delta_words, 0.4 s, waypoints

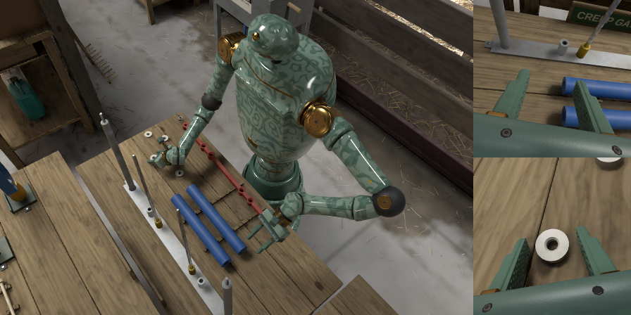R -387 1428 1043, -67 62 41, 53 0 85, 56. L 71 1216 516, -67 62 -42, -53 0 85, 52. Base. Camera 1443, 0 81 59, 100 -1 0

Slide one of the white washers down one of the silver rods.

R right 0 tipaway 0 close 53 L right 0 B500500500
